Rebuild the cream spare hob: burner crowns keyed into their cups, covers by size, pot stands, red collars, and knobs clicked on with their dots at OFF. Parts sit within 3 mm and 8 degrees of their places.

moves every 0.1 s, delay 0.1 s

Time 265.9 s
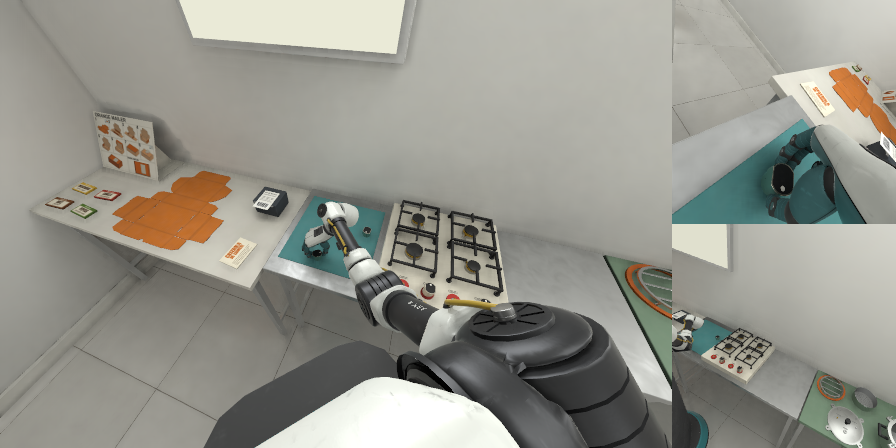C549 R483681370500600500400500493031t515523624i524569625m506568625r490540562l479539556e526618300 E474549

R513487492500495500500l500500498
R524482487500491500500t502520495i499490498r500500497l500500498
R539477479500486500500l500500498
R549474473500482500500t502521494m500489496r500501497l500501498
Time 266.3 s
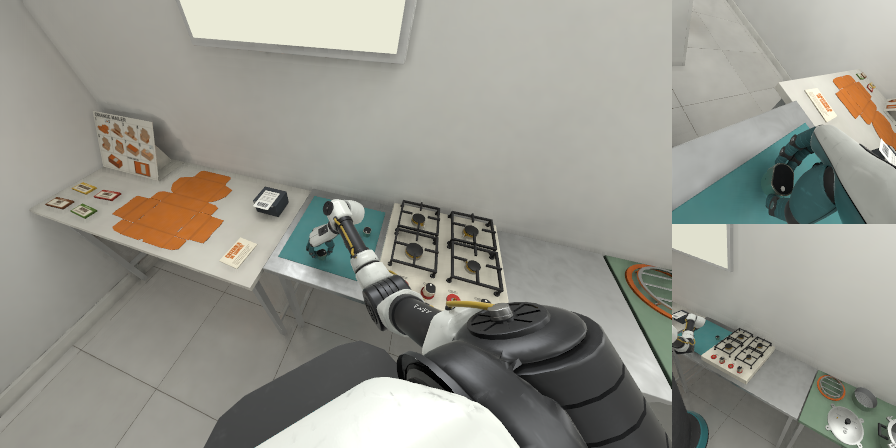C549 R492675366500600500401500483031t515523624i524569625m506568625r490540559l479539553e534621297 E474549

R558474469500479500500
R562475467500477500500
R566477465499476500500r499501499l500501499
R569479463499474499500
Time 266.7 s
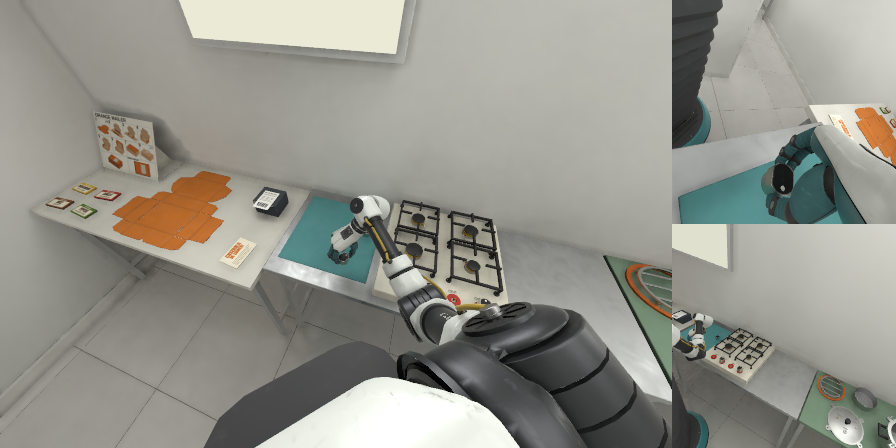C549 R514666355500600501410500456030t516523624i524569625m506568625r490541557l479540552e556622293 E474549

R570481463499474499500
R568484464499475500500t501520495r500501499l500501499
R564489466499477500500
R558493469499479500500
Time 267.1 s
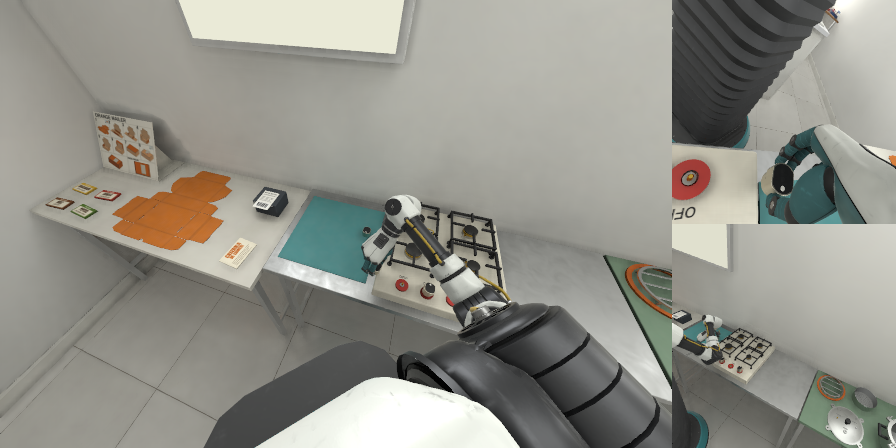C549 R540661341500600502430501429030t516523624i524569625m506568625r490542556l478542551e584612288 E474549

R547497475499482500500
R534499482499487500500
R519501489499492500500
R509501495
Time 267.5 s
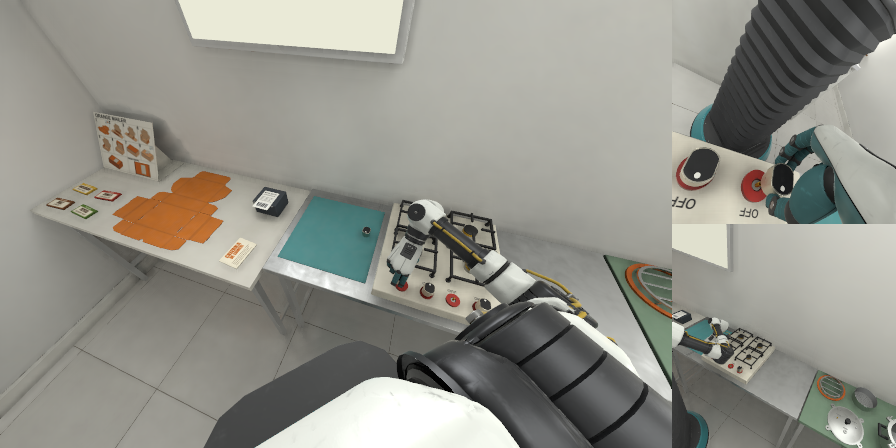C549 R555660334500600501444501417030t516523624i524569625m506568625r490542556l478542551e597601285 E474549

R502501498
hold
hold
hold
hold
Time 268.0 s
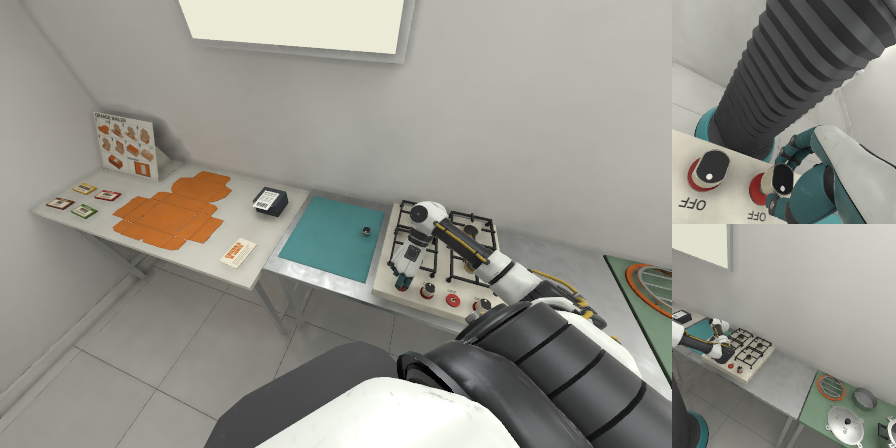C549 R555661333500600500445500417030t516523624i524569625m506568625r490542556l478542551e598601285 E474549

R499498500
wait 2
R499499501499499499500
R499500502
R499501502498498499500
R499502502
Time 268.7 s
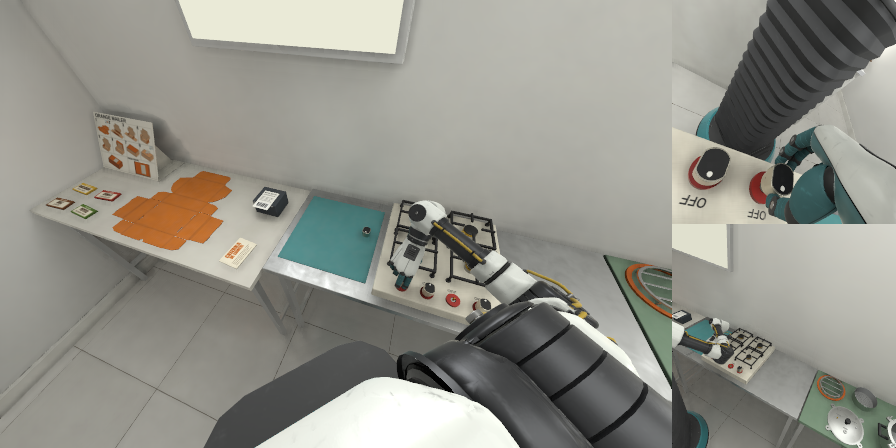C549 R556662334501600499446499416030t516523624i524569625m506568625r490542556l478542551e595603285 E474549

R499502501
R499502500
R500502500
R499503500
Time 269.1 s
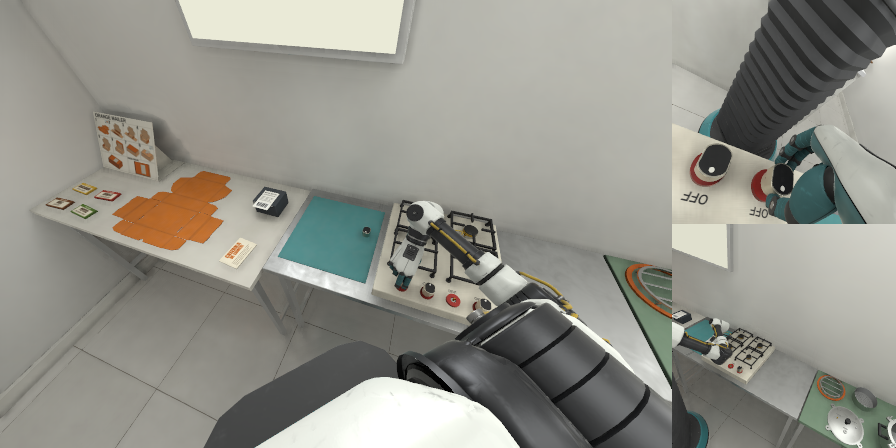C549 R556663334501600498447499415030t516523624i524569625m506568625r490542556l478542551e593605286 E474549

R499503500
R499503499
R499503500
R499504500
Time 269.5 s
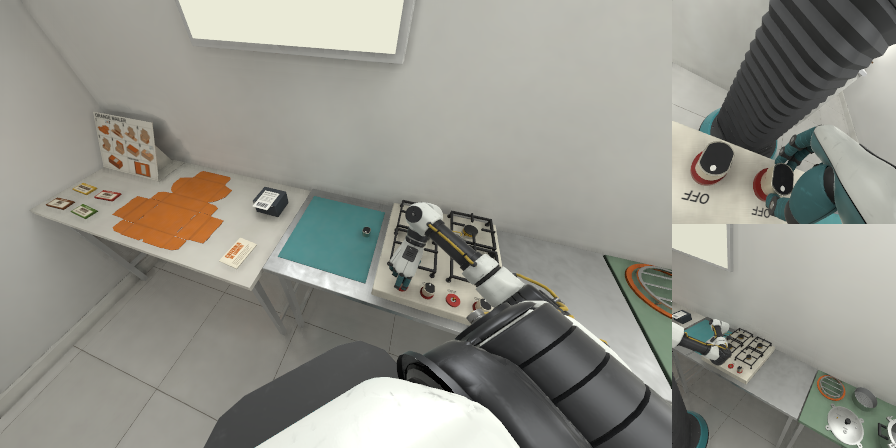C549 R556665334501600498447499415030t516523624i524569625m506568625r490542556l478542551e592606285 E474549

R499504500
R499503500
R499502500i498489497r500501500
R499502500
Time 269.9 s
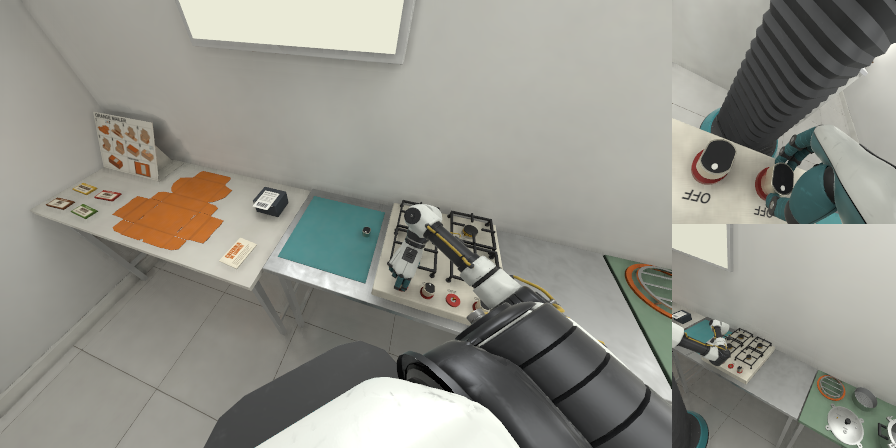C549 R556666335501600498447499415030t516523624i524569625m506568625r490542556l478542551e591608285 E474549

R499500500
R499498501
R499497501
hold
R499497500
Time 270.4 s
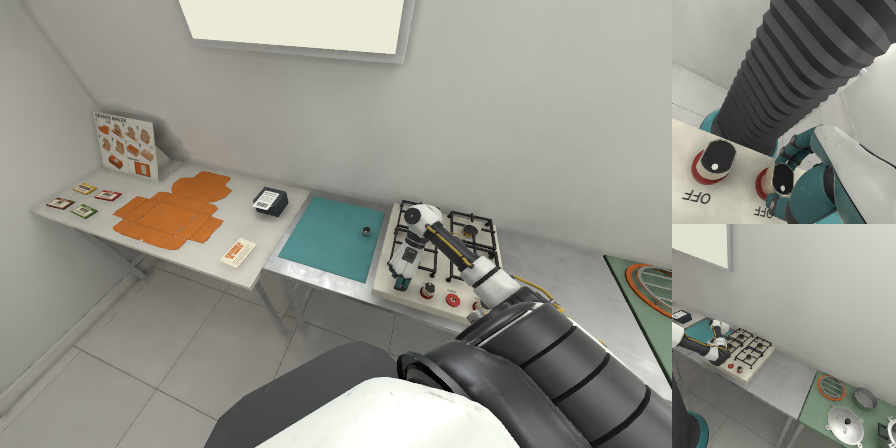C549 R556666334501600498447499415030t515523624i523569625m506568625r490543556l478542551e591607285 E474549

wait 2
Rt500515497i499492498m500492498
R499496501t500505499i500497499m500497499
Rt500499500i500501500m500501500
Rt500497500i500503500m500503500
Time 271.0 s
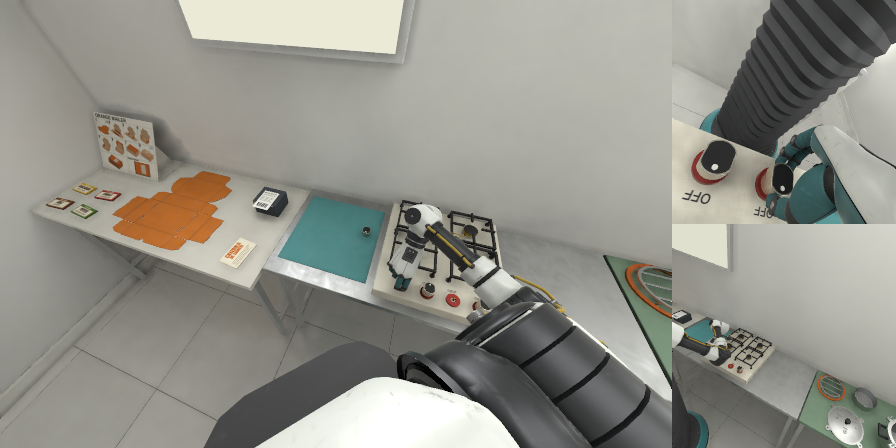C549 R556665334501600498447499415032t515523624i523570625m506569626r490543556l478542551e591607285 E474549

R499497500t500495500i499504500m500504500
R499497499t500490500i500510500m500511499r500499502l500498504
R499495499t500493500r500498506l500499503
R499492499i501505500m500506499r500499504l501498506
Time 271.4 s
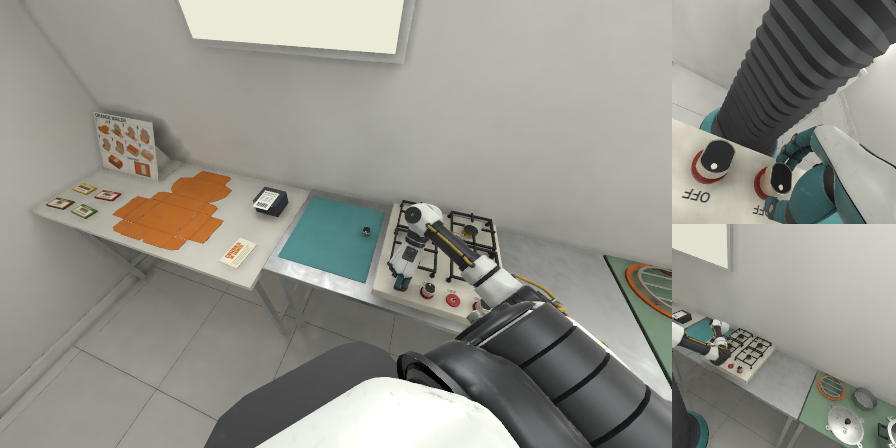C549 R556665334501600498447499415050t515514624i523580625m506579625r490542558l478540553e592606285 E474549

R499486499m500501500r500499503
R499481499i500499500r500500502l500500503
R499478499500500501500l500500502
R500479499r500500502l500500502
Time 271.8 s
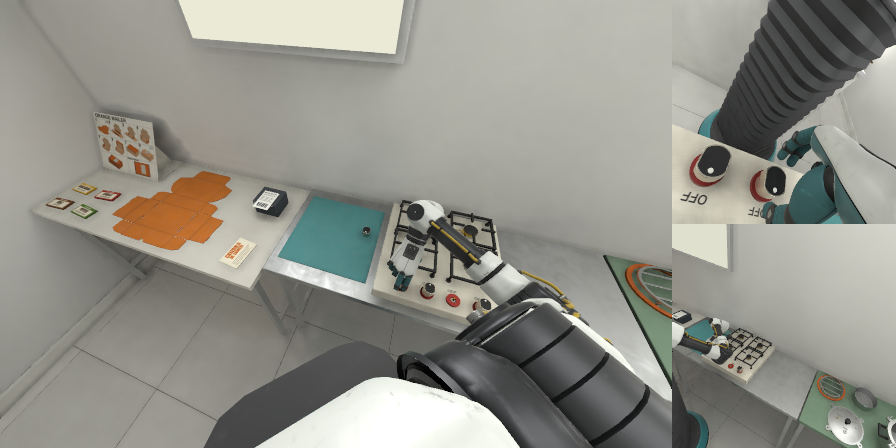C549 R555660334501600499447499415052t515513624i524581625m506580625r490541562l478540557e596602286 E474549

R500485500r500500502l501499502
R499491500r500500502
Rr500500502
R499497500
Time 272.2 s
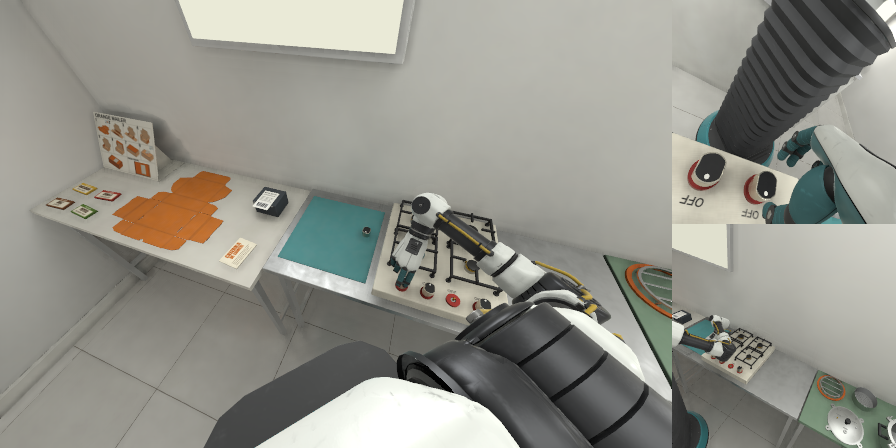C549 R556655334500600499447499416052t515513624i524580625m506580625r490541564l479539559e599598288 E474549

Rr500499501
hold
R499499499
B502501497
B507503487
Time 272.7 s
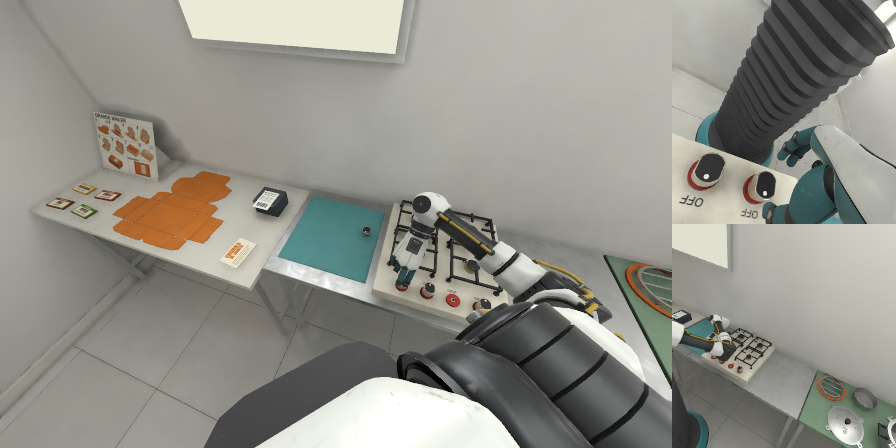C549 R555655334500600498447499416052t515513624i524580625m506580625r490540566l479539559e599598288 E474549

B515507473
B523510458
R496499502500500500500 B530513445
B536515435
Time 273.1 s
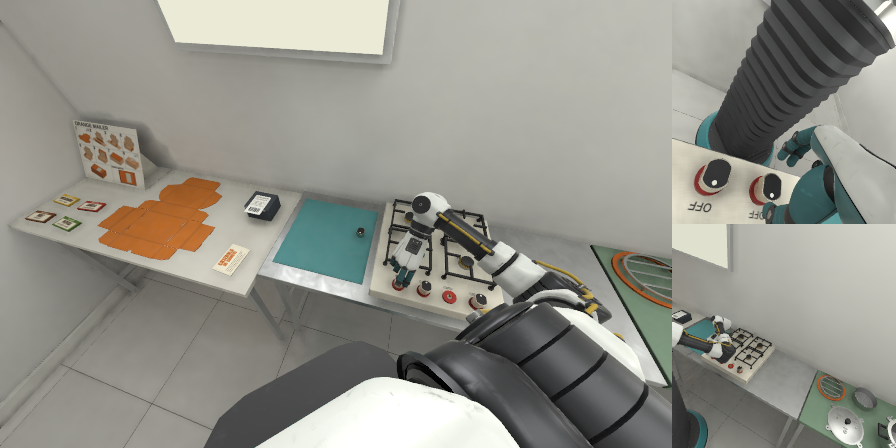C548 R555654335500600499446499416052t515513624i524580625m506580625r490540566l479539559e597598288 E474549

B540516429
B541516426
B542516424
B540516426
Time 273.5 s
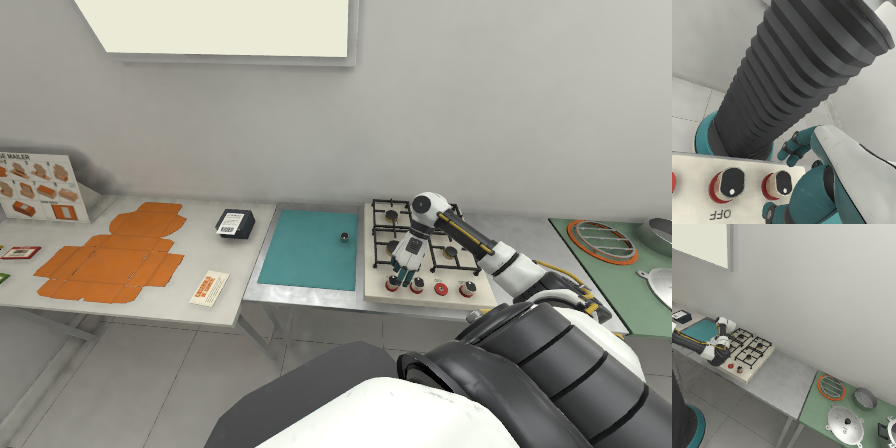C549 R556655335500600499447499416052t515513624i524580625m506580625r490540566l479539559e599597288 E474549

B537515433
B532513442
B525510454
B518508467
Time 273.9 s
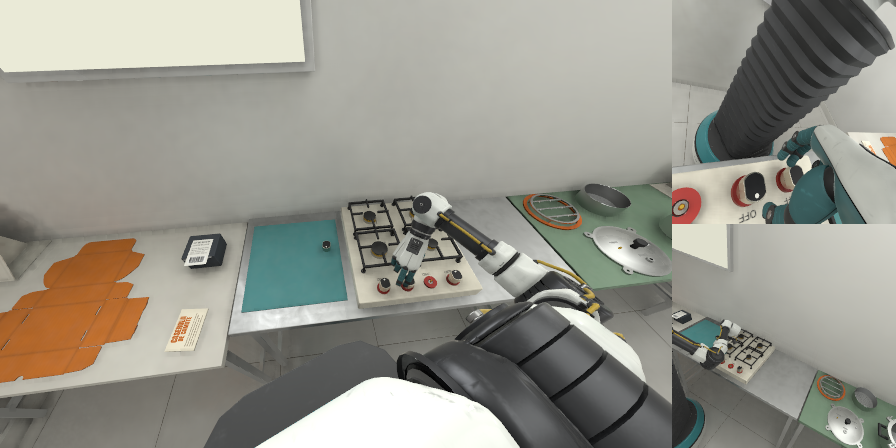C549 R556655334500600498446499416052t515513624i524580625m506580625r490540566l479539559e600597287 E474549

B510505482
hold
hold
hold
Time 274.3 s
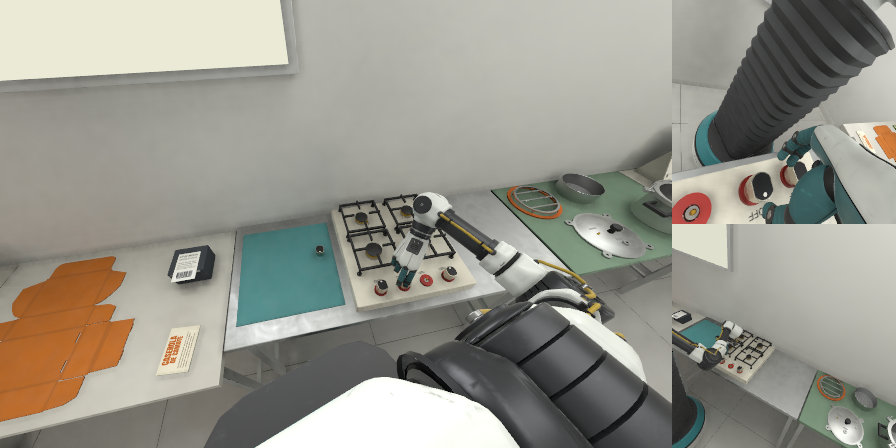C549 R556655334500600499447499416052t515513624i524580625m506580625r490540566l479539559e600597287 E474549

hold
hold
R494498503500502500500
R488497506500504500500
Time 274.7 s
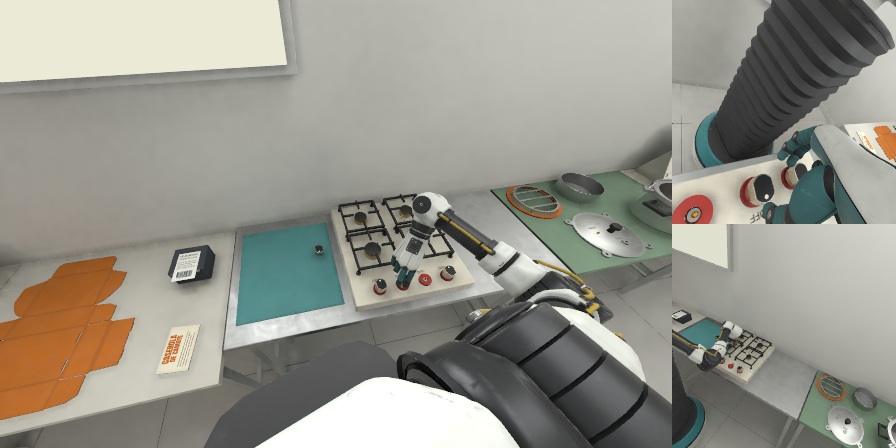C549 R555655334500600499446499416052t515513624i524580625m506580625r490540566l479539559e599598288 E474549

R477496513500508500500
R464495520500513500500
R448495529501519499500
R437495536501523499500
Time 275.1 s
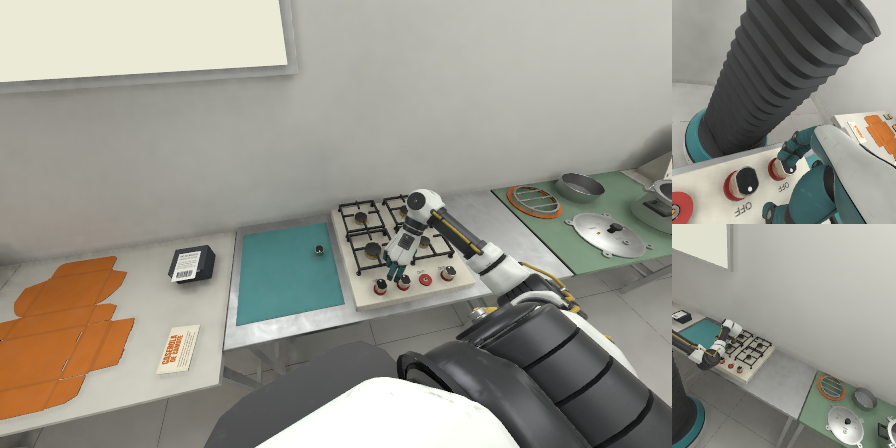C549 R546654340499600499436498423052t515513624i524580625m506580625r490540566l479539559e587607291 E474549

R431497539501524499500
R432499539500524500500
R435503537501524500500
R438508536501523500500
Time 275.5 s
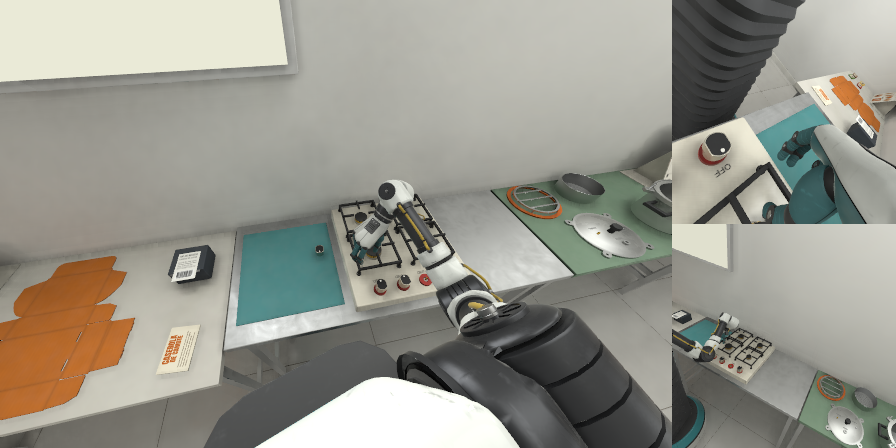C549 R521653355500600498415499447052t515513624i524580625m506580625r490540566l479539559e560618298 E474549

R441517534501522499500
R445525531501521499500
R449534529502519499500
R454539526502517500500
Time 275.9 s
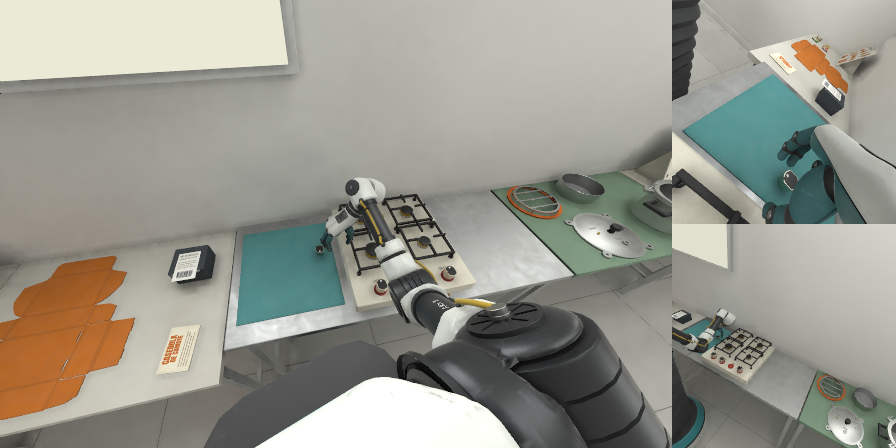C549 R499661368500600498404500473052t515513624i524580625m506580625r490540566l479539559e537618303 E474549

R464536520502514500500
R475528514502510500500
R487517508502506499500
R495509503
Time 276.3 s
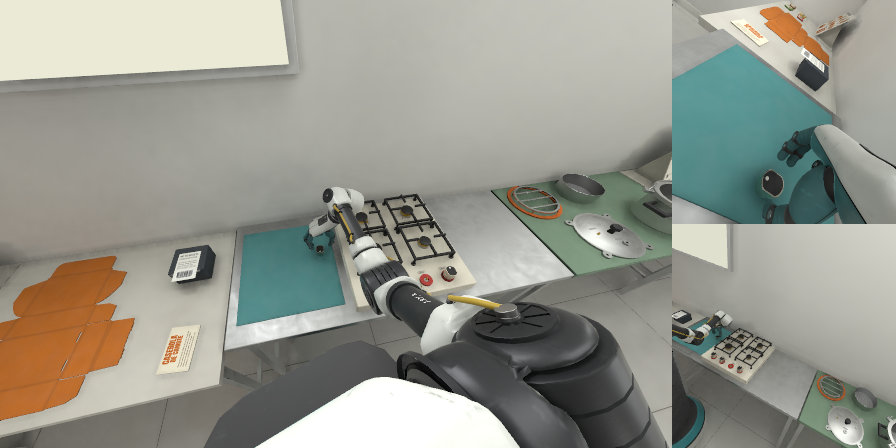C549 R485674375500600498401500489052t515513624i524580625m506580625r490540566l479539559e527614306 E474549

hold
R500500499
hold
hold
